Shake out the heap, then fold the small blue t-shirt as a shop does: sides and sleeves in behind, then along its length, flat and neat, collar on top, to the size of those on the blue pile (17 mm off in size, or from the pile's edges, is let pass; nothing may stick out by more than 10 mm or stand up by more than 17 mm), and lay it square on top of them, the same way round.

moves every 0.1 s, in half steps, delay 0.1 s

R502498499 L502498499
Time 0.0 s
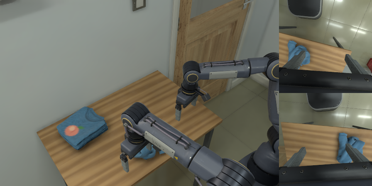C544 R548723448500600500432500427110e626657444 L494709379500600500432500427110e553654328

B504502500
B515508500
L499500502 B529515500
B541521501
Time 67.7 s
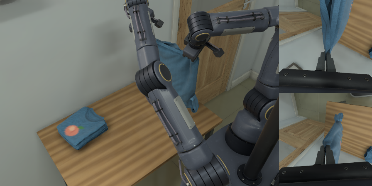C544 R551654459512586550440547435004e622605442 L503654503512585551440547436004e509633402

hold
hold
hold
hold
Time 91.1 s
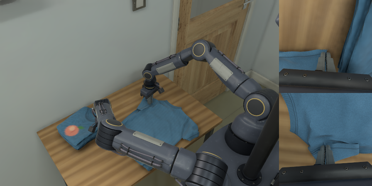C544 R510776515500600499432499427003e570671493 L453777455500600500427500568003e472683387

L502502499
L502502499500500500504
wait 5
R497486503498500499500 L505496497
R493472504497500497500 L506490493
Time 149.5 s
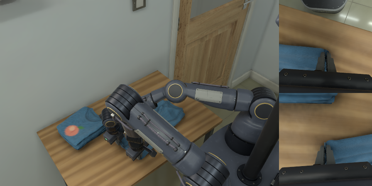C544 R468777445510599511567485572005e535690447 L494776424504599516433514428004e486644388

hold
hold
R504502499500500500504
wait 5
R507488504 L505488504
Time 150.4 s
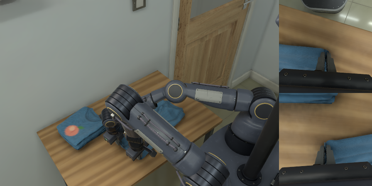C544 R468777445510599511567485572005e535690447 L494776424504599516433515428004e486644388

R511474507 L509474507
R512464509 L510466509
R512462508 L512464509
R513462512e510476525 L514464510
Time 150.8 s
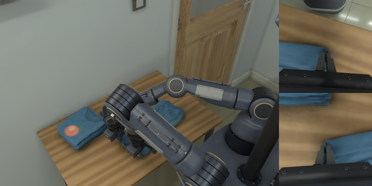C544 R470771447509599511567485573005e537684451 L495770426504599516433514428004e487641385

R516460517 L515462514
R518460517 L516462517
R516460517 L516460517
R516462517 L517462515
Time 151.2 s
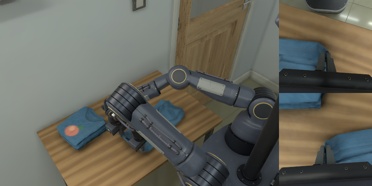C544 R472763450509599511567485572005e539679456 L497763428503599516433514428004e488637382

R518460517 L519462515
R523460523498500499500 L521460520
R527458528498500501500 L526458526498500501500
R529458531497502503500 L527458530
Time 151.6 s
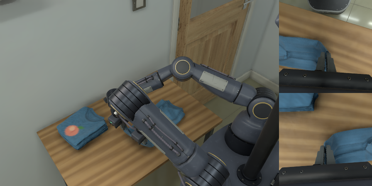C544 R477754455509599510567486573005e544669463 L502754433503599516433514427004e492632380

R529458531 L529460531497500503500
R529458529498500501500 L527458528497500503500
R529458529498500501500 L529460529
R529464531498500501500 L527466528498502501500
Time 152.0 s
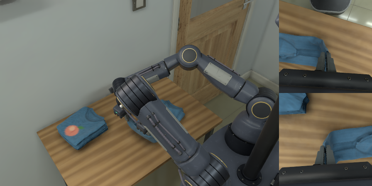C544 R482747461507599509568488572005e549663469 L507746439501599514432511427004e496629381

R530472533495500503500 L527472530495500503500
R531476531 L527476530495500503500
R529476531497500503500 L529476529497500503500
R529476529497500503500 L529476529497500503500e511502520
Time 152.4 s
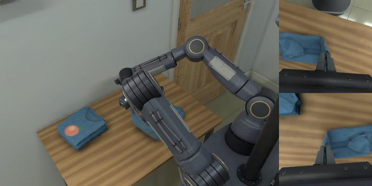C544 R488741468506600506568491573005e557657475 L512740445500599511432508427004e500627384

R531476531495500503500 L529476529495500503500
R529482531495500503500 L527484528495500503500
R530488533495500505500e539494533 L529488531495500505500
R532492534495500505500e540496534 L531492531495500505500
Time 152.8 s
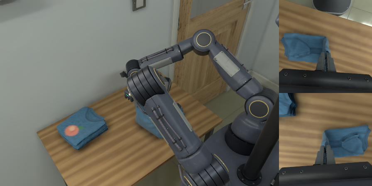C544 R494737475503600503568496573005e567652483 L519736452497600507432503427004e504627390

R532492534495500505500e540496530 L531494531495500505500
R532500534495500505500 L532502534495500505500
R537508539496500505500 L536510537495500505500
R538514542495500505500 L537514539496500505500
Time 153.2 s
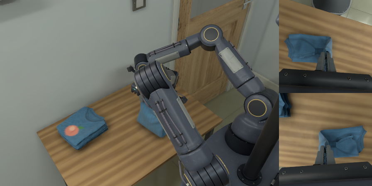C544 R500736482499600499568501573005e573651487 L524736459494600503432498427004e508629397

R538516542495500505500 L537516539496500505500
R536520537495500505500 L532520534495500505500
R532526534496500505500 L529526531495500505500
R531530531496500505500 L529530531497500503500
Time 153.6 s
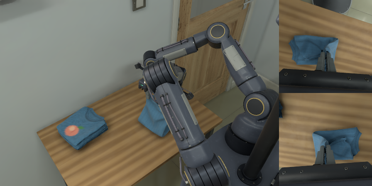C544 R508741491496600495568506573005e582652493 L532740467491600499432493427004e514634407

R531530531496500505500 L529530529497500503500
R531530531495500505500 L529530529495500505500
R528530533495500503500 L529530529
R527532530497500503500 L526532528497500503500
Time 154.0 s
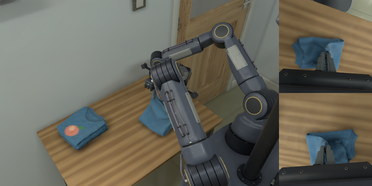C544 R515748499492599492568511573005e590656499 L539748474488599496432488427004e522643418

R524532525497500503500 L522534525497500503500
R523532523497500503500 L523534523497500503500
R524534525497500503500 L523534523497500503500
R524534525497500503500 L521534522497500503500e521548529
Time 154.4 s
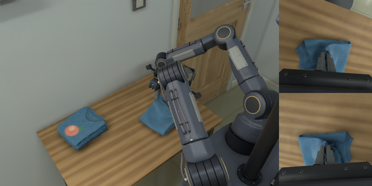C544 R520756505490599489567515572005e595661502 L543755480486599493433485428004e528652425

R522534525497500503500 L521534520497500503500
R519532522497500503500 L519534520497500503500
R519532520497500503500 L518532517497500503500
R518532517497502503500 L517532515497500503500
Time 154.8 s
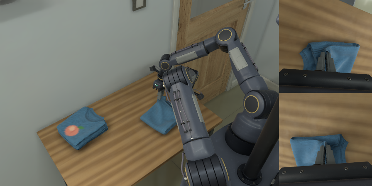C544 R525763510488598487567518572005e599666504 L548763485483598490433481428004e534661430

R517528515497502503500 L515528514497500503500
R510516509 L510518509
hold
hold
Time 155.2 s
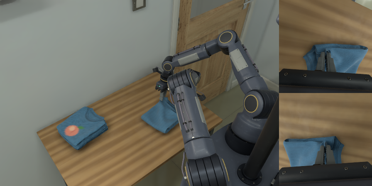C544 R527767513486598485567520571005e601669506 L550767487482598489433479428004e537667432

hold
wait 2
R499498496 L499498498
L497496495
hold
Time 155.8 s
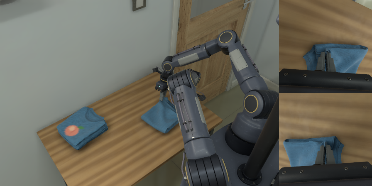C544 R527767512486598486567520571005e600669506 L550767487482598489433479428004e537666432

R499498498
hold
hold
R501506498e505514504 L501504498
R501512498 L502508499
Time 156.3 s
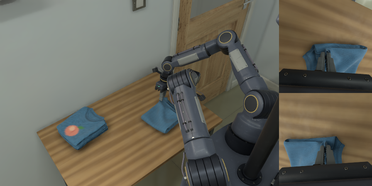C544 R526767512486598486567520571005e600669506 L549767487482598489433480428004e537666432

R500516500 L502510501
R500514500 L502508501
R501510498
hold
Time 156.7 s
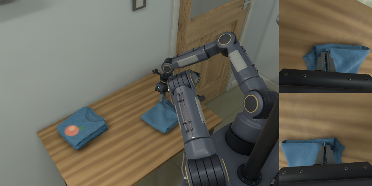C544 R526771513486598486567520571005e600673506 L550769488482598489433479428004e537668433

hold
hold
hold
R502496501500498500540 L502498499499500498540
R503494503502498499540 L504494501500500494540
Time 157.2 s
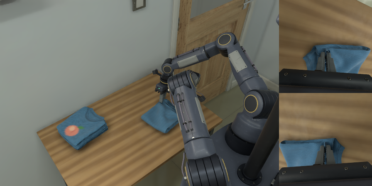C544 R527771513486598486567520571005e600673506 L550769488482598489433480428004e537668433

R507490506502500499540 L507492504499500496540
R509490507502500499538 L511490507501500498540
R510490509500500500500 L514492508500500500538
R508490510 L514492508
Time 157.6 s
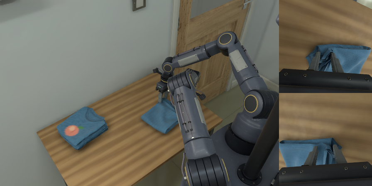C544 R528769515487598487567518572050e601671506 L552768489485598488433481428043e538669433

R506490510 L511492505
R504492507 L510492503
R504492509 L510492501
R504492507 L511494499
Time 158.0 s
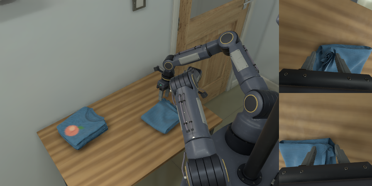C544 R529768517487598486567519572050e602671506 L554766491485598488433481428052e540670433

R503492505 L506496500
hold
hold
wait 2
R501500496 L497494495502500501520
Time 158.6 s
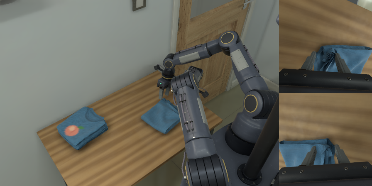C544 R529767518487598486567519572050e603671506 L555766491485598488433481428052e541670433

R503502497 L496490493
R502504499 L496490491500500500500
R502504499 L496490493
R502506499 L496496493
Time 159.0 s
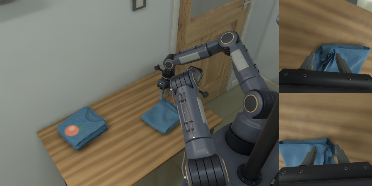C544 R530768518487598486567519572050e603671506 L554765490484598489433481428064e540668433

R503506497 L496502493
R503508497 L497512495
R501508496 L499518498
R501510498 L501522496
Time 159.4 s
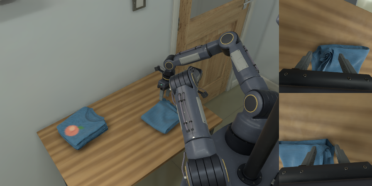C544 R530770518487598486567519572050e603672507 L553765489484598488433481428072e539668433

R499508498 L501522496
R499508498 L501522498
R499508498 L499520498
L499510498
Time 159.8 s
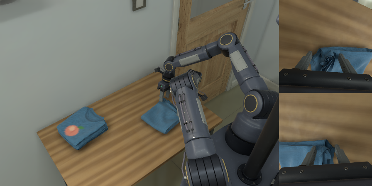C544 R530772518487598486567519572050e602674507 L554771489484598488433481428072e540672434

R501500498
hold
hold
R501500498 L502500499500500500497
L502502501
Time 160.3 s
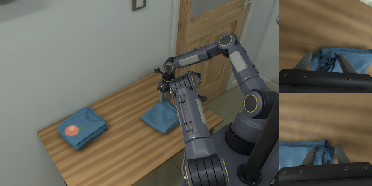C544 R530773518487598486567519572050e602674507 L554772489484598488433481428072e540672434

R501500496 L504502501
R501500496 L504502499500500500497
R501502498 L504500499
L502500501502500501497
